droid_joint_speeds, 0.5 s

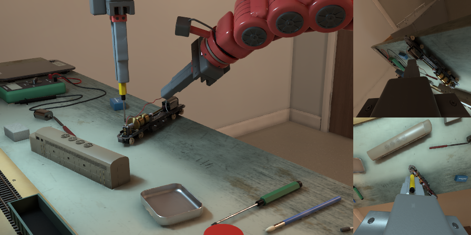R joints 48 29 -31 -3 -2 -26 32, 655 -190 975, 0 0 -100, -31 -95 0, 10. L joints -41 6 10 19 51 -19 -172, 528 -247 909, 23 -75 -62, 45 65 -61, 0. Torso joints 830. Camera 991 447 1140, -54 -78 -32, -82 58 -3

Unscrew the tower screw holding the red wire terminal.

[0.00, 0.00, 0.00, 0.00, 0.00, 0.00, 0.00, 0.99, 0.00, 0.00, 0.00, 0.00, 0.00, 0.00, 0.00, 1.00, 0.000]
